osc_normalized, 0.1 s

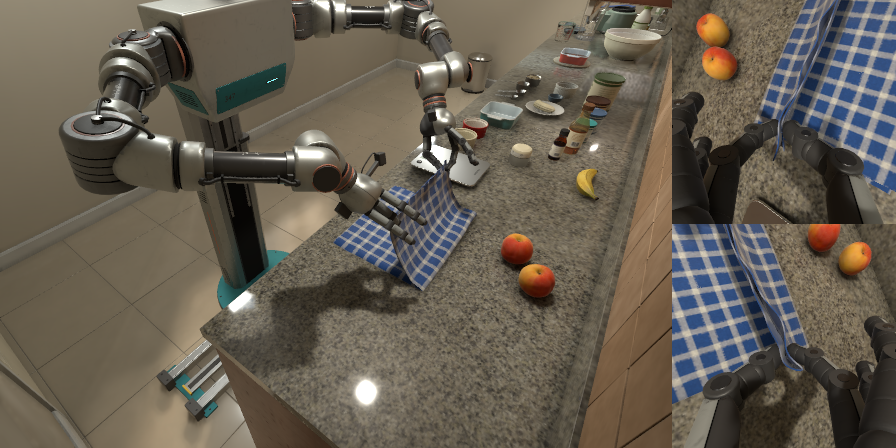R 662 -130 1052, 49 44 -75, 87 -30 40, 0, tips 0 -8 146, 23 78 145, 0 9 148, -23 77 145. L 655 154 1052, 50 -44 -75, -86 -31 -40, 0, tips 0 7 146, 23 -77 145, 0 -10 148, -23 -78 145. Base. Camera 933 -680 1569, -46 60 -65, 80 60 0

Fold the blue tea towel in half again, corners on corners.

[-0.088, -0.003, -0.077, -0.022, -0.032, 0.047, 1.00, 0.000, 0.000, 0.000, 0.000, 0.000, 0.000, 0.000, 0.000, 0.000, 0.000, 0.000, 0.000, -0.083, -0.001, -0.070, 0.035, -0.040, -0.056, 1.00, 0.000, 0.000, 0.000, 0.000, 0.000, 0.000, 0.000, 0.000, 0.000, 0.000, 0.000, 0.000, 0.000, 0.000, 0.000]
